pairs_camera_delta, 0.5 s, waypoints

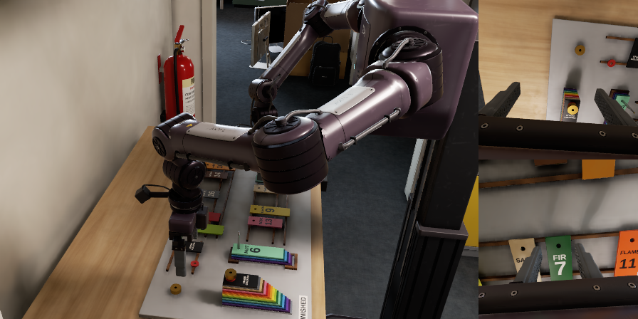R 72 42 1608, -3 86 50, 12 -50 86, 48. L -112 197 1043, -3 86 50, 12 -50 86, 110. Base. Camera 1632, 3 -86 -50

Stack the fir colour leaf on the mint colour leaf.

R: position x=+0 y=+14 z=+8 rotation rx=+0.1 ry=+0.0 rz=+0.0 | L: position x=+0 y=+0 z=+0 rotation rx=+0.1 ry=+0.0 rz=+0.0 | base forward=+0 left=+0 turn_left=+0.0
